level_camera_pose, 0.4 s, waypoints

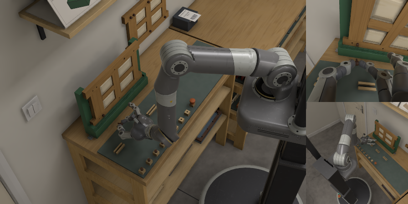R -205 1419 1130, -72 41 55, 54 -15 83, 7, tips 0 -17 175, 30 95 176, 0 14 178, -30 95 176. Base. Camera 1505, -4 75 66, 100 5 0
R449855533428541555554485583007t500500500i500500500m500500500r500500500 B500500500

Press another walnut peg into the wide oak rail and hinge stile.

R433857536423517562559481579000t500510496m500483493
